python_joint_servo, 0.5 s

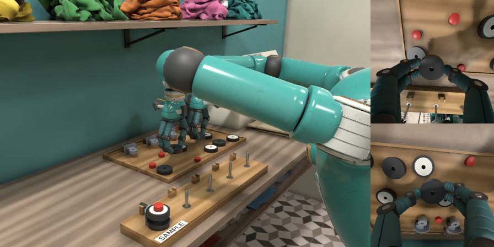R joints 112 55 -70 88 93 -93 -29, 566 -123 73, 1 2 -100, 3 100 2, 40, tips 0 -28 145, 12 28 146, -12 29 146. L joints 132 44 -95 81 -71 80 -39, 565 50 83, 0 2 -100, -17 -99 -2, 40, tips 0 29 145, 12 -28 146, -12 -29 146. Torso joints 364. Base. Camera 62 909 468, 45 -84 -30, -88 -48 1
right.servo_j([1.953, 0.953, -1.217, 1.543, 1.631, -1.615, -0.509])
right.gripper.move(0.040)
right.move_thumb(0.000, -0.028, 0.145)
right.move_index(0.012, 0.028, 0.146)
right.move_middle(-0.012, 0.029, 0.146)
left.servo_j([2.296, 0.775, -1.667, 1.411, -1.237, 1.403, -0.673])
left.gripper.move(0.040)
left.move_thumb(0.000, 0.029, 0.145)
left.move_index(0.012, -0.028, 0.146)
left.move_middle(-0.012, -0.029, 0.146)
torso.move(0.364)
base.move(0.000, 0.000, 0.000)

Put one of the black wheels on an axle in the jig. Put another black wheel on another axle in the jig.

right.servo_j([2.030, 0.860, -1.205, 1.787, 1.687, -1.640, -0.089])
right.gripper.move(0.025)
right.move_thumb(0.000, -0.016, 0.142)
right.move_index(0.012, 0.018, 0.144)
right.move_middle(-0.012, 0.018, 0.144)
left.servo_j([2.325, 1.130, -1.679, 1.852, -1.260, 1.386, -0.590])
left.gripper.move(0.025)
left.move_thumb(0.000, 0.017, 0.142)
left.move_index(0.012, -0.018, 0.144)
left.move_middle(-0.012, -0.018, 0.144)
torso.move(0.365)
